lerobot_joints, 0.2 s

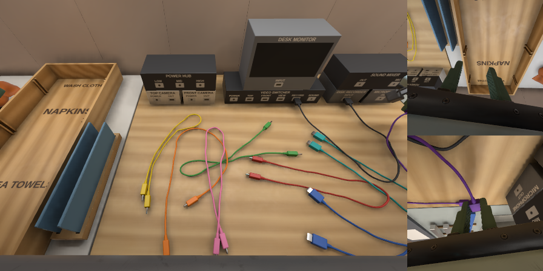R joints 117 67 -86 80 58 -86 86, 574 -603 70, 16 -47 -87, 95 32 0, 19. L joints 139 76 -78 114 99 -100 24, 460 391 234, 25 -7 -97, 26 97 0, 45. Torso joints 336. Base. Head 0 53. Camera 211 0 428, 60 0 -80, 0 -100 0
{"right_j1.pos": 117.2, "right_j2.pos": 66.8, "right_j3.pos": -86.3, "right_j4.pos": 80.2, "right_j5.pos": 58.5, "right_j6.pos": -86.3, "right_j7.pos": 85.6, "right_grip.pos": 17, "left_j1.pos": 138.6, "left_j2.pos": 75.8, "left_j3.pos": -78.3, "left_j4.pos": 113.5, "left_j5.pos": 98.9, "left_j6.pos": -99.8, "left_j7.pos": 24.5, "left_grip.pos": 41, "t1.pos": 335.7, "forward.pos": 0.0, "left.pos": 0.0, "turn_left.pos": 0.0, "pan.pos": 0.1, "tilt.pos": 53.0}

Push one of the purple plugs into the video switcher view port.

{"right_j1.pos": 119.8, "right_j2.pos": 68.2, "right_j3.pos": -85.1, "right_j4.pos": 88.5, "right_j5.pos": 59.5, "right_j6.pos": -89.1, "right_j7.pos": 82.5, "right_grip.pos": 0, "left_j1.pos": 138.5, "left_j2.pos": 75.9, "left_j3.pos": -78.4, "left_j4.pos": 113.6, "left_j5.pos": 98.9, "left_j6.pos": -99.7, "left_j7.pos": 24.4, "left_grip.pos": 41, "t1.pos": 336.3, "forward.pos": -0.1, "left.pos": 0.1, "turn_left.pos": 0.0, "pan.pos": 0.1, "tilt.pos": 52.8}
